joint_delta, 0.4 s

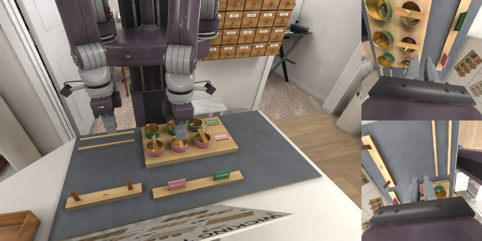R joints -3 30 27 125 -24 -2 -63, 321 -175 138, 0 2 -100, -100 0 0, 15. L joints -26 45 11 107 -1 18 -64, 398 25 141, -1 1 -100, 100 -1 -1, 19. Torso joints 896. Base. Camera 796 -77 513, -76 20 -62, 24 97 1

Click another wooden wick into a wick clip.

R611619279586434517455500 L453570472393512560536500 B500500500
